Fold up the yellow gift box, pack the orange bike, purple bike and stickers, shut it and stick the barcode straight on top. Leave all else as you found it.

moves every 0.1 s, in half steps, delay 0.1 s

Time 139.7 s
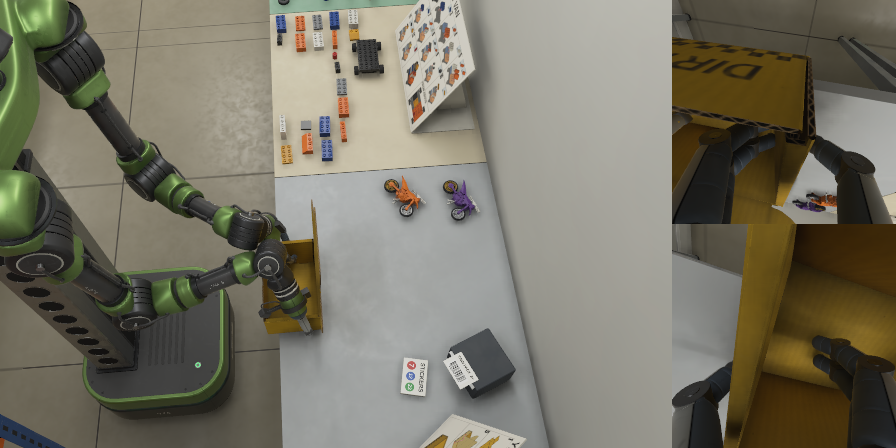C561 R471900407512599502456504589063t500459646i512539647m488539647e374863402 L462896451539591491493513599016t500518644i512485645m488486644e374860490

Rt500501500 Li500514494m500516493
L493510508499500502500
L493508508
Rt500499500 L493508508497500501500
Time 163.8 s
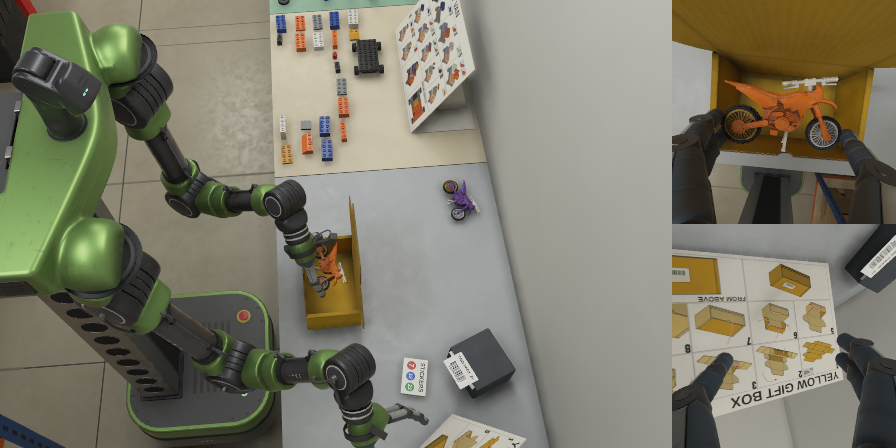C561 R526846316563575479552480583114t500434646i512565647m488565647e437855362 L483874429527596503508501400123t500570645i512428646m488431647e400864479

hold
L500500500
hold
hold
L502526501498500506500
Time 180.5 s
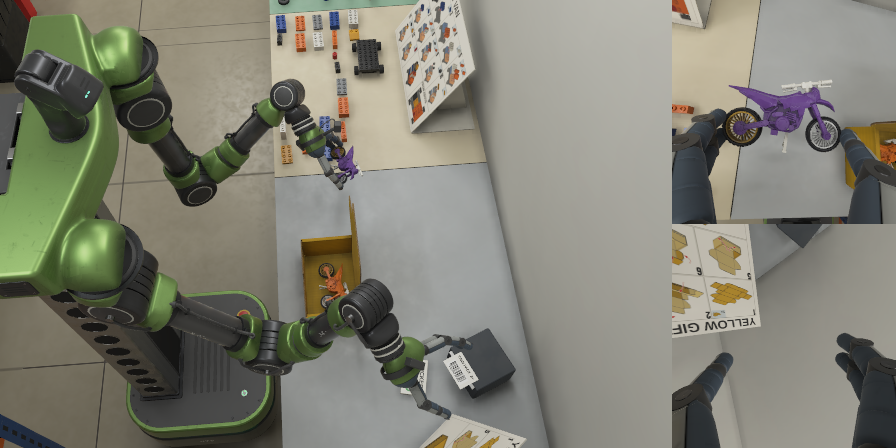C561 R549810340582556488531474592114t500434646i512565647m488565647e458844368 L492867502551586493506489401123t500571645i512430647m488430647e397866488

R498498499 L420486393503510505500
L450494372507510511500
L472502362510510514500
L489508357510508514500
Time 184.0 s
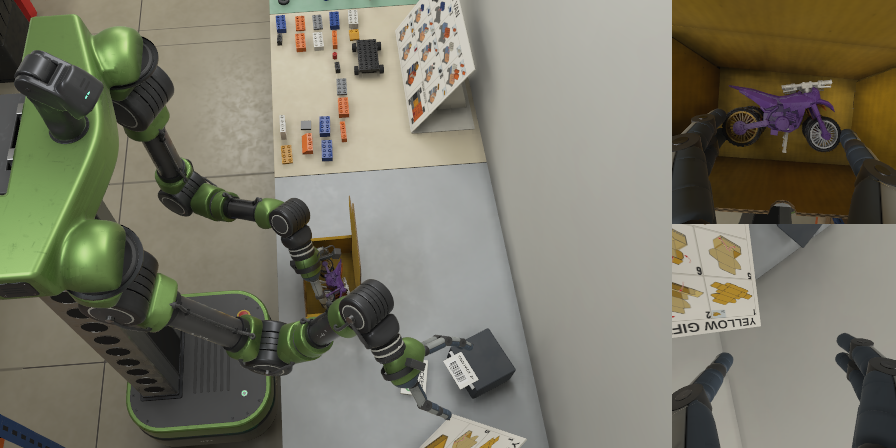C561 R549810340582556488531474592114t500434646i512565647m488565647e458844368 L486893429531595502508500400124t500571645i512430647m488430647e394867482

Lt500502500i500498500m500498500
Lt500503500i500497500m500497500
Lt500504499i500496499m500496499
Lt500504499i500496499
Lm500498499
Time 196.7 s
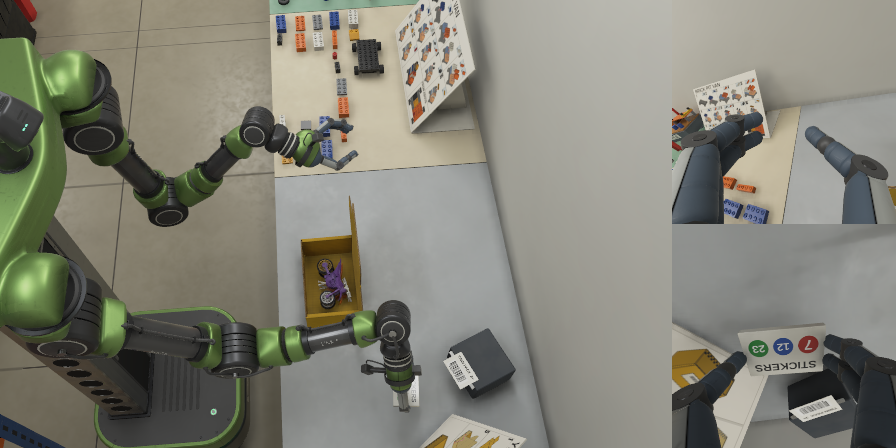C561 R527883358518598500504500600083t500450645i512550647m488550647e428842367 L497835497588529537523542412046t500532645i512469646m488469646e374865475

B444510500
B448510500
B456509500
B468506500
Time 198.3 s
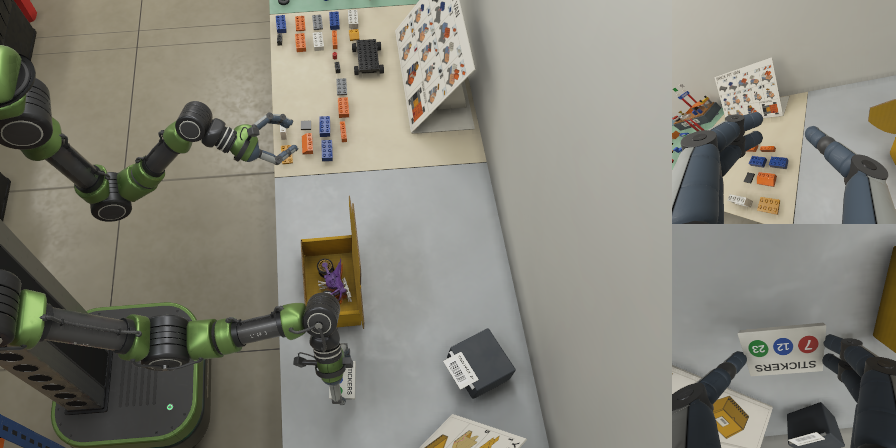C561 R496883362518598500504500600083t500450645i512550647m488550647e402841371 L466835501588529537523542412046t500532645i512469646m488469646e347865478

hold
hold
R493480540501498498500
R488462580499496496500
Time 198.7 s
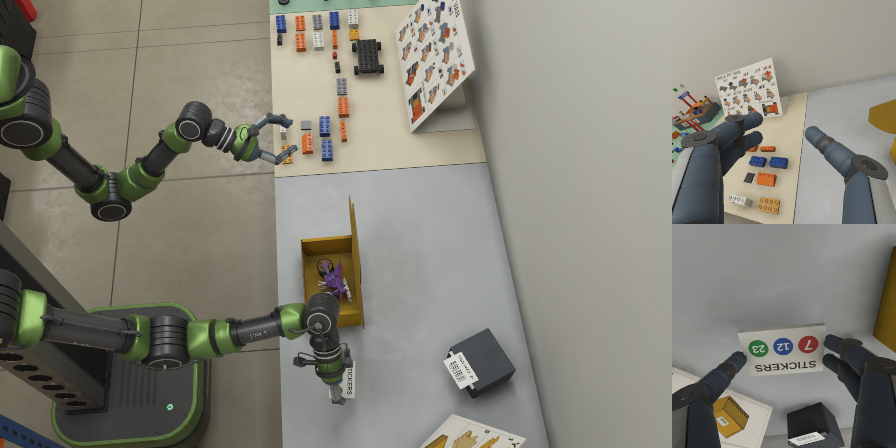C561 R496883362518598500504500600083t500450645i512550647m488550647e402842371 L465834501588529537524542412046t500532645i512469646m488469646e347865478

R484450617499494496500
R481448633499494496500
R479456638500494494500
R478464640500492494500
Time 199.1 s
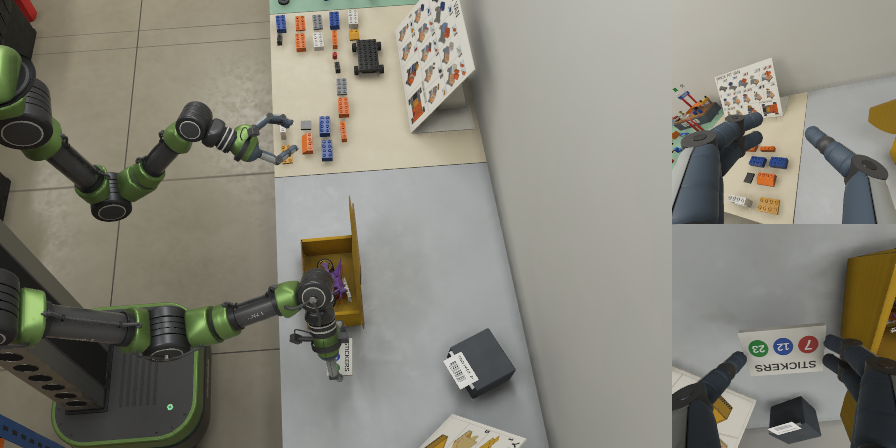C561 R494875380521598500501500600083t500450645i512550647m488550647e400841379 L465834501588529537524542412046t500532645i512469646m488469646e347865478

R478476640502492494500
R480482641502492494500
R480492643502494494500
R480500643500494494500
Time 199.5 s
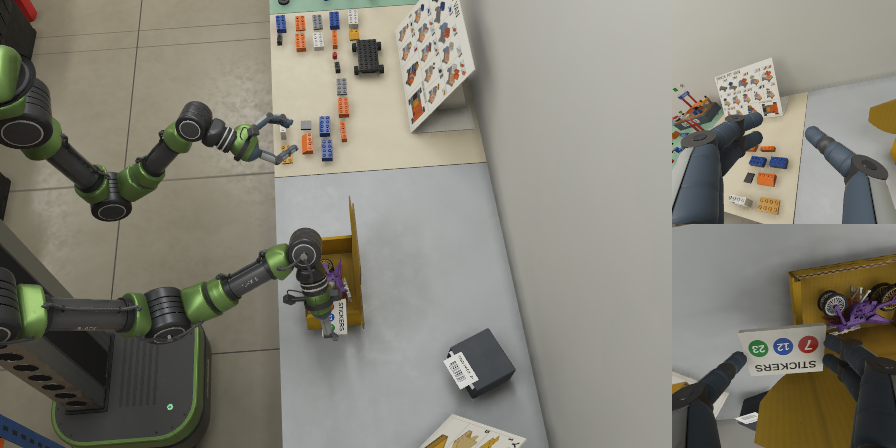C561 R491872402524597501497500600083t500450645i512550647m488550647e399839389 L465835501588529537524542412046t500532645i512469646m488469646e347865478

R479510638500492494500
R480516628
R485512594501494496500
R489508558
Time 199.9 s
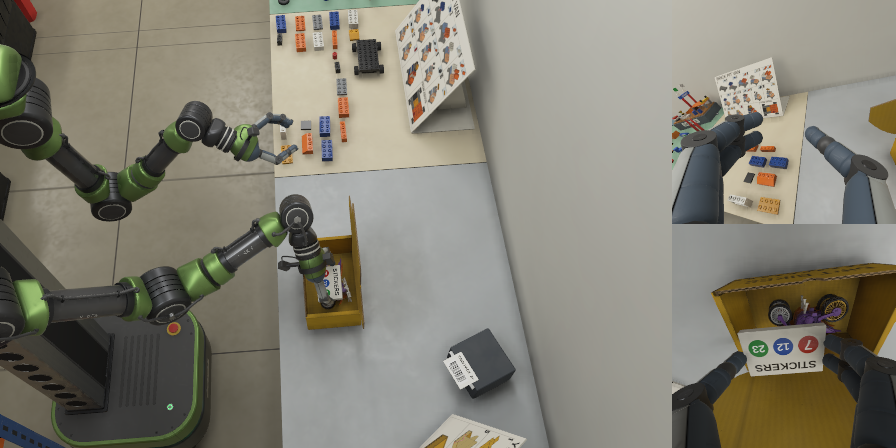C561 R488873424527596501493500600083t500450645i512550647m488550647e398836399 L465835501588529537524542412046t500532645i512469646m488469646e347865478

R494502525
hold
hold
hold
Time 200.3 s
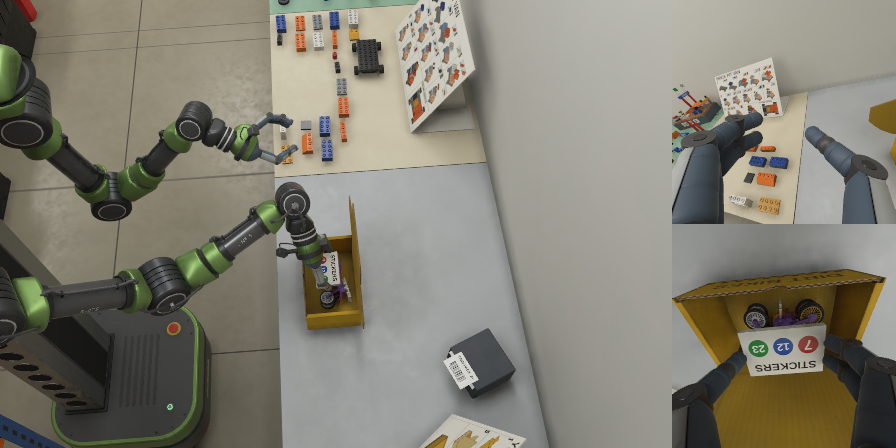C561 R487874429528596502492500600083t500450645i512550647m488550647e398835401 L465835501588529537524542412046t500532645i512469646m488469646e347865478

hold
R507518498499500508500
R515538499499500515500
R523552499499500521500
R522556499499500523500
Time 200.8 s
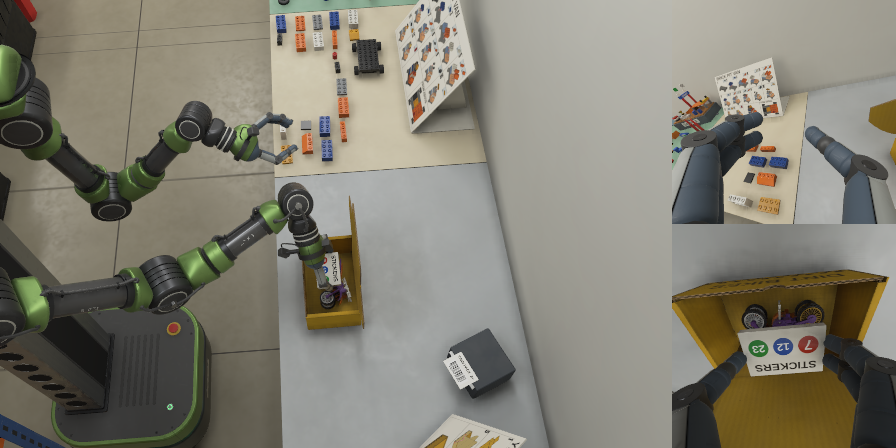C561 R489878429523597502492500600083t500450645i512550647m488550647e402830402 L465834501588529537524542412046t500532645i512469646m488469646e347865478

R515548499499500516500
R504536499
R499528497
R497522497t500509500i500493500m500492500
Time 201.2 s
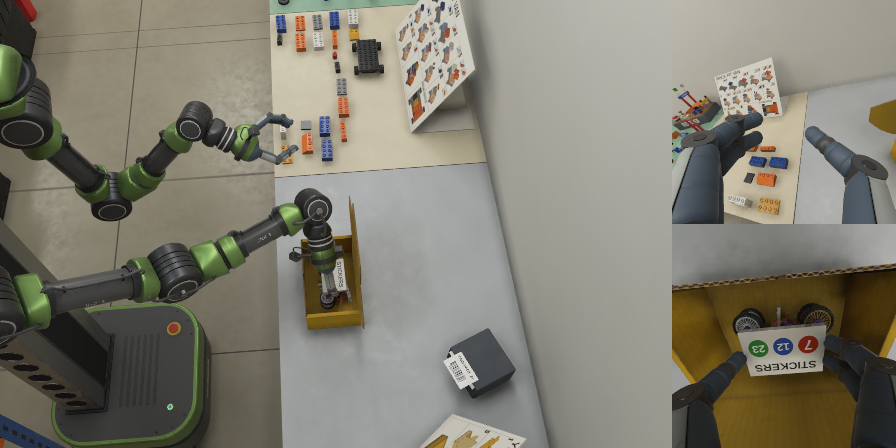C561 R491885430514599501492500600083t500450645i512550647m488550647e406823403 L466835501588529537524542412046t500532645i512469646m488469646e347865478

Rt500503500i500498500m500497500
R497508497t500499500i500501500m500501500
Rt500498500i500502500m500502500
Rt500497500i500503500m500503500
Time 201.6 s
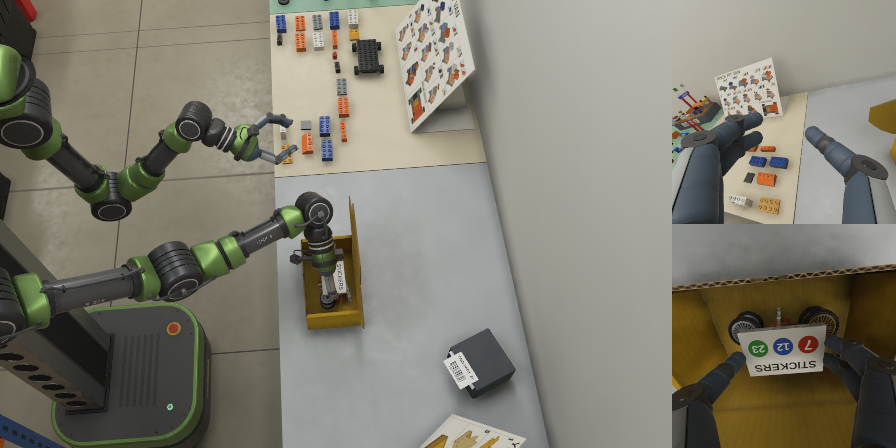C561 R491888430514599501492500600087t500448645i512552646m488551647e407822404 L465835501588529537524542412046t500532645i512469646m488469646e347865478

Rt500496500i500504500m500504500
Rt500495500i500504500m500504500
Rt500497500i500502500
hold
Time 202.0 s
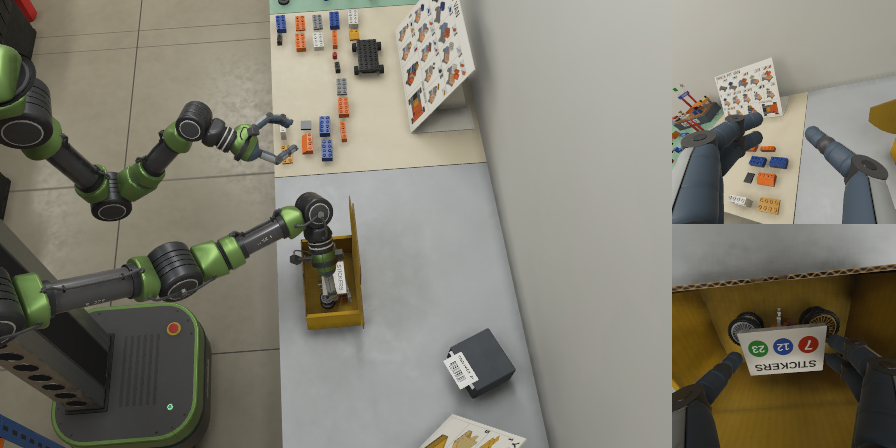C561 R491888429514599501492500600095t500443645i512556647m488555647e407823403 L465835501588529537524542412046t500532645i512469646m488469646e347865478

hold
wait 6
R491472497500500494500 L460518506494512511500
R484448497501500485500 L425540511487524521500
R476428496503500478500 L398562508481536532500
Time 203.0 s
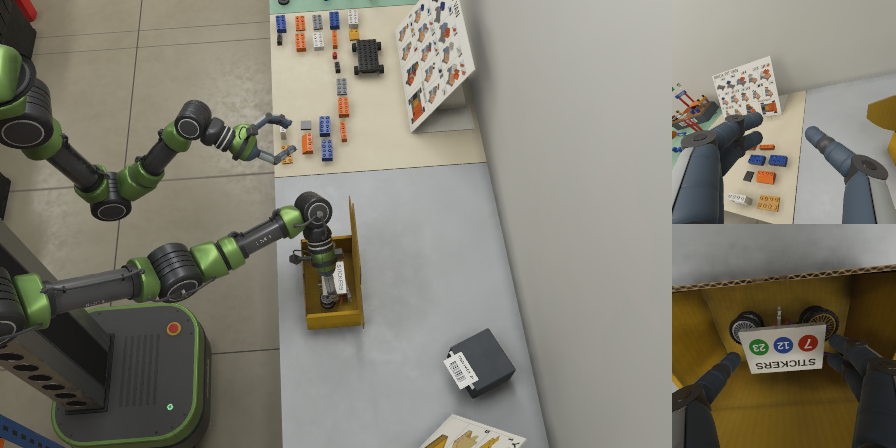C561 R491885429517599501492500600096t500443645i512556647m488556647e405826403 L461837502588534532517540410046t500532645i512469646m488469646e345866478

R472422490504500476500t500502500i500499500m500499500 L398572491477542537500
R461428459512500477500t500501500 L427576461477544539500
R451438425520500479500 L464576431477544539500
R440446396528500480500t500501500i500499500m500499500 L505570409478540535500
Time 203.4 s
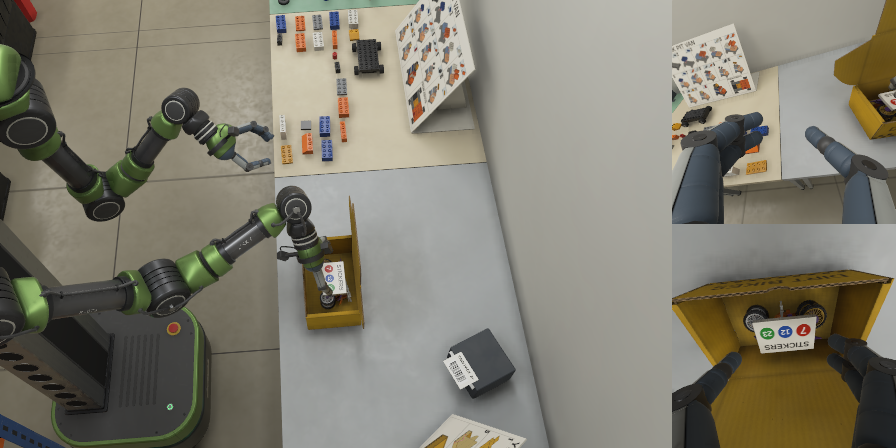C561 R487875427528596505492497600094t500444645i512555646m488555647e398836400 L449848499586551510493531405046t500532645i512469646m488469646e341866479

R434448381530498480500t500502500i500498500m500498500 L534560393481536532500
R430446375532498479500t500504500i500497500m500497500 L553552387485530527500
R430444375534500480500t500503500 L563544386486526523500
R432442376539502479500t500504500i500497500m500497500 L569538388487524521500
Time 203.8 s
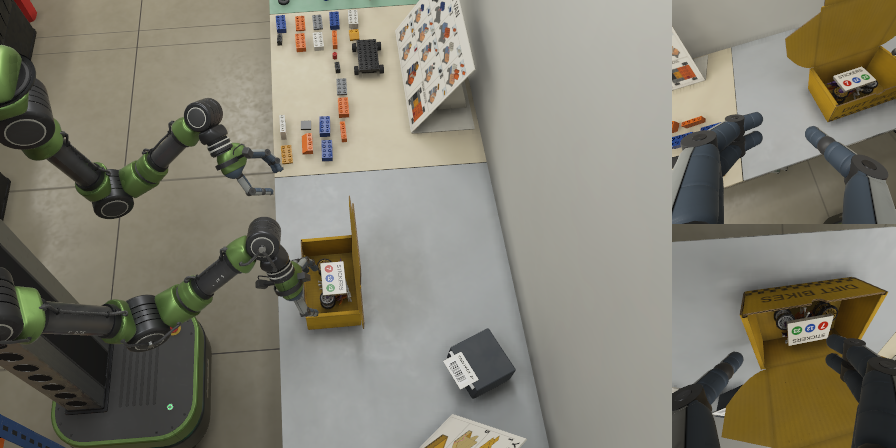C561 R476865407540589523490479597089t500447645i512553646m488553647e382854382 L456859480574565487468517407046t500532645i512469646m488469646e350865480

R436442375542504480500t500502500i500497500m500497500 L573536387487522519500
R445440374549508480500t500504500i500497500 L577534389490520518500
R455436377557512481500i500497500m500497500 L580532387491518516500
R472438394566516486500t500504500i500497500m500497500 L579530389491518516500
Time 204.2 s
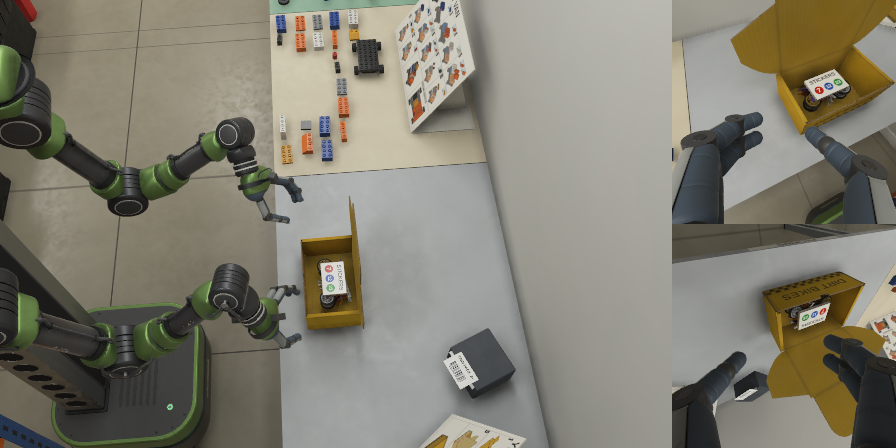C561 R468857390548578540489459591083t500450645i512550646m488550646e374859372 L466865464566571476458508410046t500532645i512469646m488469646e359862480

R491442415572518492500t500502500i500497500 L578528393491516514500
R516450444576518500500t500503500m500498500 L556520420492512510500
R540458473577518509500t500507500i500495500m500495500 L532510454
R563464502576516519500t500502500i500499500m500499500
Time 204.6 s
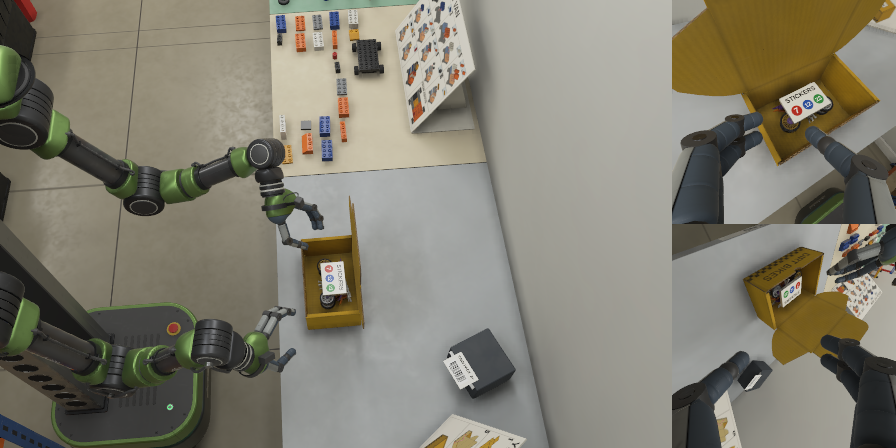C561 R469848377556553564497424565075t500455645i512547646m488547646e372860360 L478869448558574467450500413046t500532645i512469646m488469646e373856477

R578468524575514527500t500505500i500495500m500495500
R595474544570510538500t500499500i500497500m500497500
R607478559563504546500t500501500i500497500m500497500
R614480570553500549500i500498500m500498500
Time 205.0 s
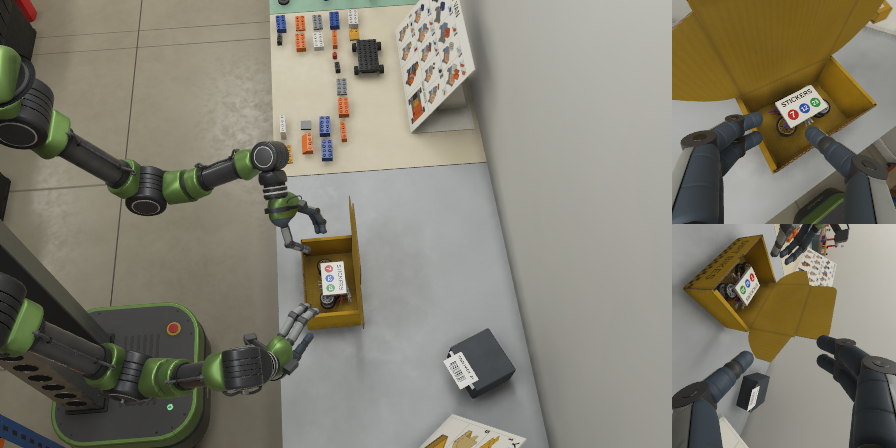C561 R484843383553535578516406531069t500457645i512543646m488543646e385854356 L479869447558574466450500414046t500532645i512469646m488469646e374856476

R616482577546496551500t500501500i500498500m500497500
R615484578541492554500t500504500i500497500
R609486578537490553500t500501500i500499500
R581488561527492540500i500499500
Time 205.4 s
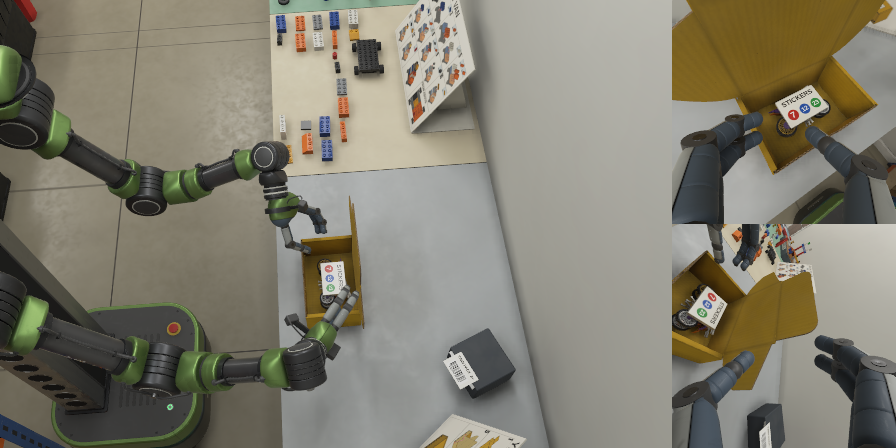C561 R502841395540528587543410509064t500459645i512541646m488541646e406837356 L479870447558574466450500414046t500532645i512469646m488469646e374856476

R548492539515496524500
R519494519507498511500
R504496508 L496498499
hold
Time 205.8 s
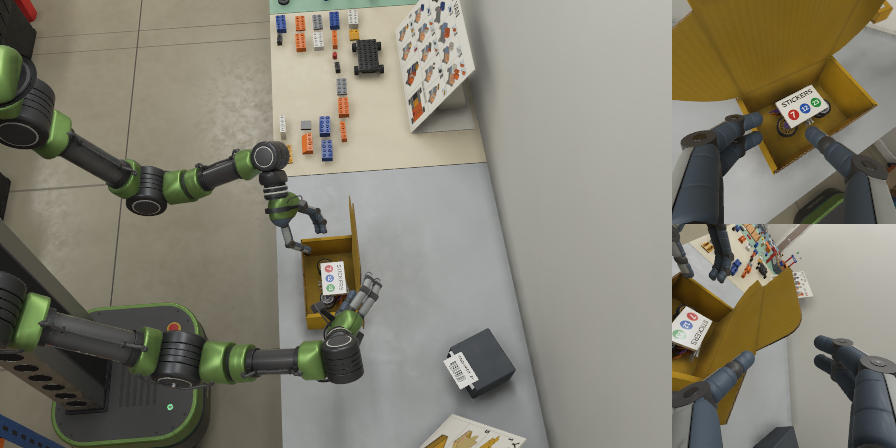C561 R508840400535526590553415504065t500459645i512541646m488541646e413829357 L479869447558574466450500414046t500532645i512469646m488469646e374856476

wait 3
R497498501
L497498501
hold
R497498503
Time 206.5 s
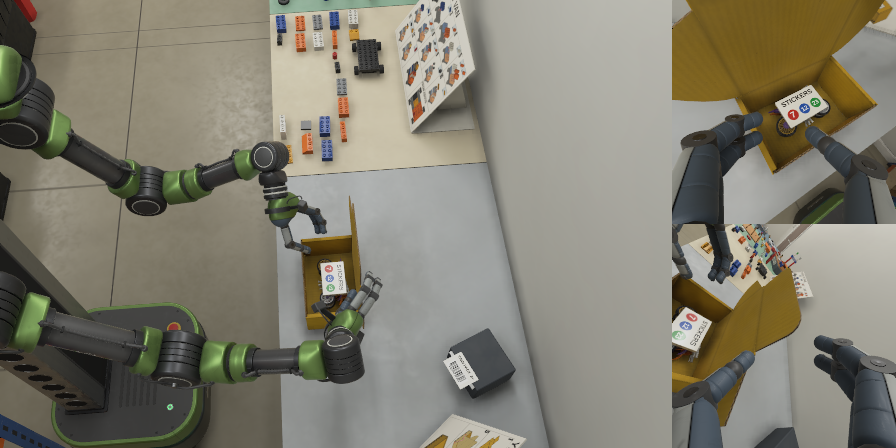C561 R508840400535526590553415504065t500459645i512541646m488541646e413828357 L479870447558574466450500414046t500532645i512469646m488469646e374856476

hold
hold
hold
R497498516t500501500 L498530499
R496498530t500504500i500497500m500497500 L498558499
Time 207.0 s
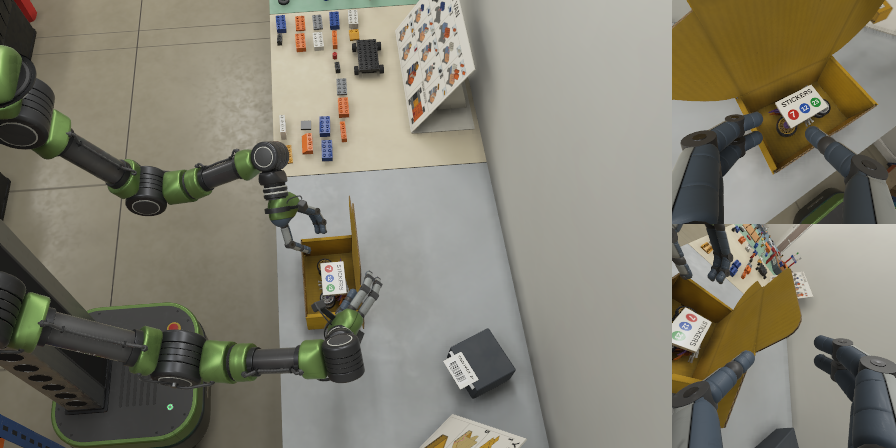C561 R508840401535526590553415504065t500459645i512541646m488541646e413829358 L479870447558574466450500414046t500532645i512469646m488469646e373856476

R494498542t500502500 L496566499
R495498547t500506500i500495500m500495500 L498552499
R494498549t500501500i500498500m500498500 L498530499
R494498544501500498500t500506500i500496500m500496500
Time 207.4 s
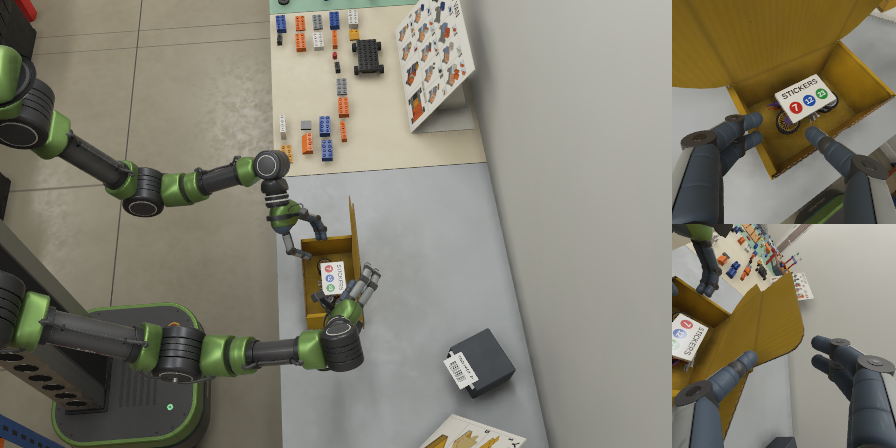C561 R508840407535526590552415504056t500463645i512537646m488537647e413829361 L479879447558574466450500414046t500532645i512469646m488470646e371857476

R489500532500500487500t500502500 L496512499m500499501
R484502518503500473500t500506499i500495499m500495499
R479502506502500463500t500502500i500497500m500497500
R475502500504500457500t500506499i500496500m500496500 Lm500498502
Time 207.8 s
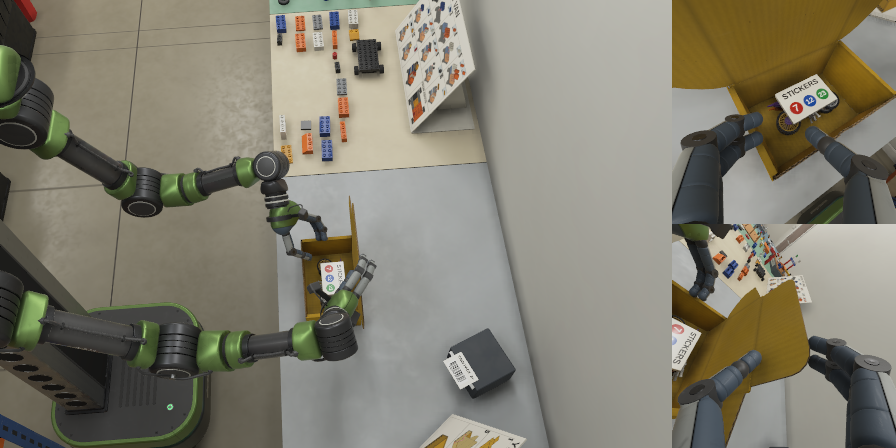C561 R506840411538521590543410504048t500468645i512533646m488533646e409834363 L479879447559574467450501414046t500532645i512469646m488470646e371857476

R473504499504500451500t500513497i500490499m500490499
R471508499504500442500t500515496i500488498m500489498
R469512498504500436500t500519494i500483496m500485496
R472514497506500432500t500518493i500481495m500487496 Lm500498502
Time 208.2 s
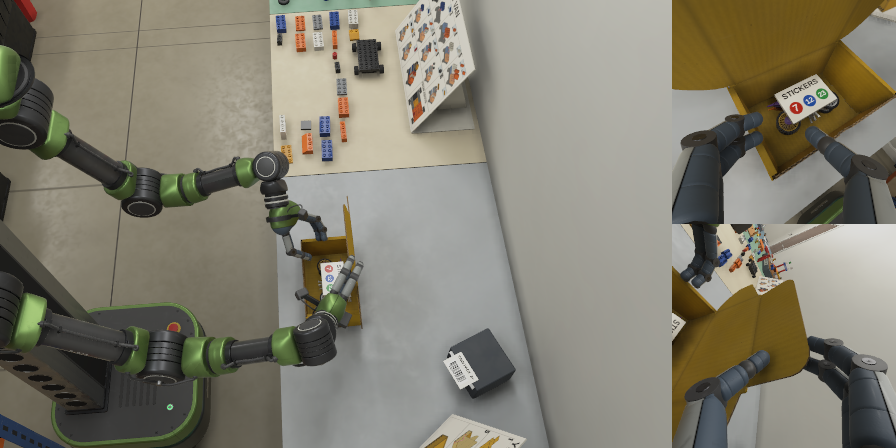C561 R502840411542507590515401501030t500479642i512531646m488521644e398845362 L479879447559574467450501414046t500532645i512469646m488470646e371857476

R473518497504500430500t500514495i500482495m500492498
R475522498504502430500t500516495i500476494m500491498
R475524498505502428500t500513496m500494499 Lm500497502
R475526498505502428500t500514496i500477494m500494499
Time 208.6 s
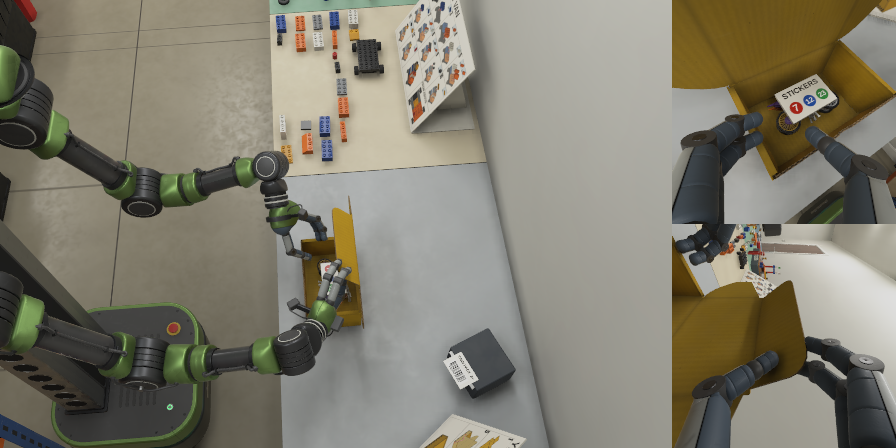C561 R497843411541489591478402498013t500487640i512526646m488510641e387853362 L479879447559574467450501414046t500532645i512469646m488470646e371857476

R480528497505500428500t500510496i500482495m500498500
R484532499505500428500t500513495i500481494m500498500
R488534498505500428500t500512496i500481495 Lm500496502
R490536499505502428500t500515494i500478493m500497499
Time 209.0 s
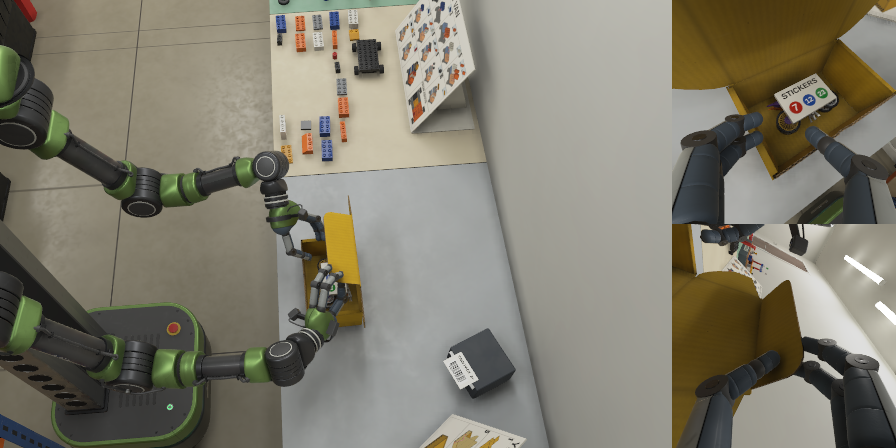C561 R494848411532471590443418494011t500488641i512525647m488507641e380857362 L479878447559574467450501414046t500532645i512469646m488470647e371857476

R496538499505502428500t500517492i500475491m500495498
R501538498504504436500t500516493i500476492m500496499
R501520498503502473500t500513495i500478493m500499500
R497498497499502516500t500508497i500485496m500500501 Lm500496501
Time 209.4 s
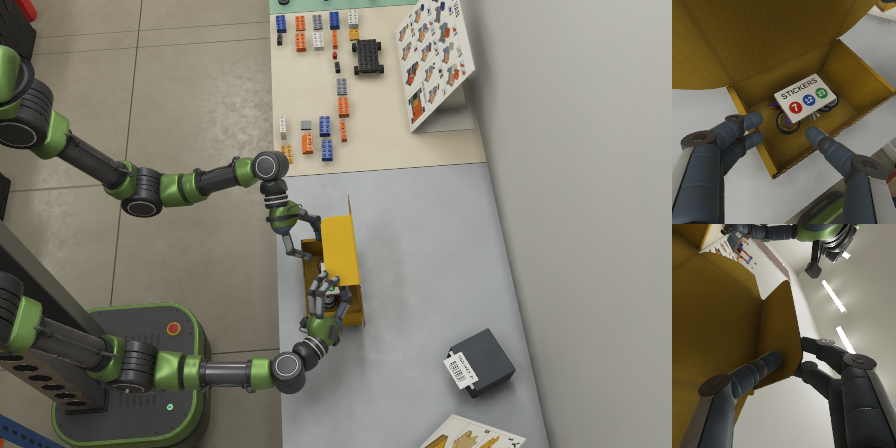C561 R494853411522460589421439493007t500490641i512523647m488505641e381856362 L479878447559574467450501414046t500532645i512469646m488470647e371857476

R492480497496500549500t500502499i500496499 Lm500495501
R492474499495502566500t500499499i500502500m500500499
R494474498492502573500t500499500i500502500m500500499
R499476497492502575500
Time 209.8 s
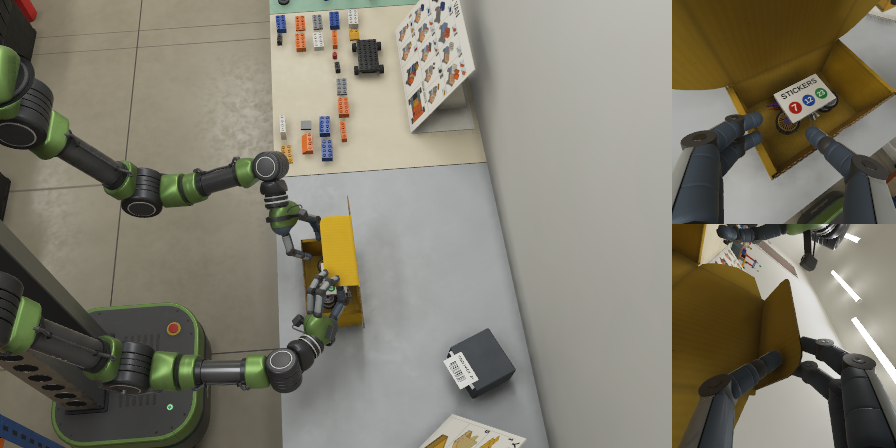C561 R493850410533470590442419494009t500489641i512524647m488506641e378858362 L479879447559574467450501414046t500532645i512469646m488469646e371857476

R502478494493502578500t500499501i500501500m500501500 Lm500496502
R506478494493502578500t500498500i500502500m500501500
R507478492493502578500
R509476491493500578500t500498500i500501500m500501499
